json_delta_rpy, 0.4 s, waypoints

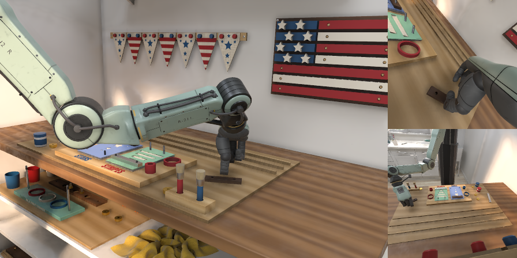R 697 -49 28, 0 0 -100, 61 79 0, 18, tips 22 30 129, 23 82 130, 8 52 89, -13 49 79. Base. Camera 192 -825 380, 45 86 -24, 89 -45 2

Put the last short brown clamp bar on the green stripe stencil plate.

{"arm": {"position": {"x": -19.8, "y": -25.1, "z": -1.0}, "rotation": {"roll": 0.0, "pitch": 0.0, "yaw": 0.5}, "grip": 0.16, "thumb": {"thumb_x": 0.1, "thumb_y": 0.0, "thumb_z": 0.0}, "index": {"index_x": 0.0, "index_y": 0.1, "index_z": 0.0}, "middle": {"middle_x": 0.0, "middle_y": 0.0, "middle_z": 0.1}, "ring": {"ring_x": 0.0, "ring_y": 0.0, "ring_z": 0.1}}, "base": {"forward": -0.2, "left": 0.0, "turn_left": 0.0}}
